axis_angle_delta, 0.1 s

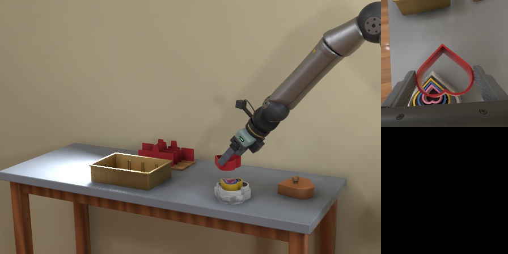R 705 -44 114, 66 -10 -74, -14 -99 1, 82. Camera 31 1522 615, 45 -86 -23, -89 -45 -1

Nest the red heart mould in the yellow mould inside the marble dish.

position: -2.2 2.6 -1.0; rotation: 0.29 0.61 0.73 0.6; gripper: 7.9
